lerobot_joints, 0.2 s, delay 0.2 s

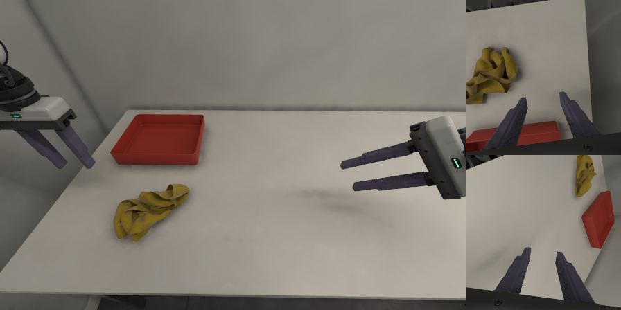R joints 5 64 14 123 -83 83 -105, 412 -272 979, 34 57 -75, 56 52 65, 47. L joints 87 66 -74 94 -90 103 -152, 463 398 965, 0 0 -100, 0 100 0, 61. Torso joints 332. Base. Head 0 45. Camera 151 0 1304, 71 0 -71, 0 -100 0
{"right_j1.pos": 5.2, "right_j2.pos": 64.0, "right_j3.pos": 14.2, "right_j4.pos": 122.8, "right_j5.pos": -82.6, "right_j6.pos": 83.1, "right_j7.pos": -105.1, "right_grip.pos": 37, "left_j1.pos": 87.0, "left_j2.pos": 65.7, "left_j3.pos": -74.1, "left_j4.pos": 93.6, "left_j5.pos": -90.5, "left_j6.pos": 103.2, "left_j7.pos": -152.1, "left_grip.pos": 48, "t1.pos": 332.5, "forward.pos": 0.0, "left.pos": 0.0, "turn_left.pos": 0.0, "pan.pos": 0.1, "tilt.pos": 45.1}

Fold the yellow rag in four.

{"right_j1.pos": 28.7, "right_j2.pos": 61.2, "right_j3.pos": -11.8, "right_j4.pos": 133.5, "right_j5.pos": -94.7, "right_j6.pos": 84.0, "right_j7.pos": -92.9, "right_grip.pos": 37, "left_j1.pos": 86.5, "left_j2.pos": 67.6, "left_j3.pos": -74.1, "left_j4.pos": 93.1, "left_j5.pos": -90.9, "left_j6.pos": 102.9, "left_j7.pos": -154.6, "left_grip.pos": 48, "t1.pos": 333.6, "forward.pos": -0.1, "left.pos": 0.0, "turn_left.pos": 0.0, "pan.pos": 0.0, "tilt.pos": 45.0}
